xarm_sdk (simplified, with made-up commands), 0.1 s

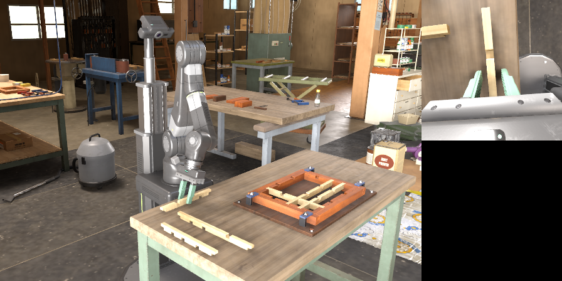R 377 -192 19, 3 -30 -95, -99 -10 0, 36. Base. Camera 1544 -1032 670, -74 61 -28, 63 77 1
arm.set_servo_cartesian([376.7, -192.1, 18.6, 180.0, -17.3, -84.0])
arm.set_gripper_position(277)
base.move(0.0, 0.0, 0.0)

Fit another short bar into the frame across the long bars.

arm.set_servo_cartesian([376.0, -192.5, 18.3, 180.0, -16.8, -84.0])
arm.set_gripper_position(0)
base.move(0.0, 0.1, 0.0)
